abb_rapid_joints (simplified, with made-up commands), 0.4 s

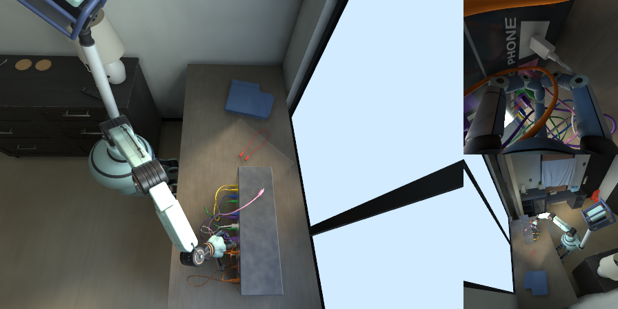R joints 66 60 64 -119 -61 -81, 391 -552 63, 65 16 -74, -73 39 -56, 0, tips 0 -7 130, 8 2 134, -8 2 134. Torso joints 217. Base. Camera 323 -648 1208, 13 43 -89, 98 -20 5
MoveAbsJ [65.6,59.5,64.3,-118.6,-60.7,-81.4], v10, fine, tool0;
g_MoveTo 0.0;
Set_thumb [0.0,-6.5,129.5];
Set_index [8.4,2.3,134.5];
Set_middle [-8.2,2.4,134.3];
Set_torso [217.4];
Set_base [0.0,0.0,0.0];

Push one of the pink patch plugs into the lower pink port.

MoveAbsJ [65.7,59.2,65.1,-118.4,-60.6,-81.8], v10, fine, tool0;
g_MoveTo 11.0;
Set_thumb [0.0,0.9,122.7];
Set_index [-11.7,-6.3,114.1];
Set_middle [10.9,-6.1,114.4];
Set_base [-0.3,-0.1,0.0];
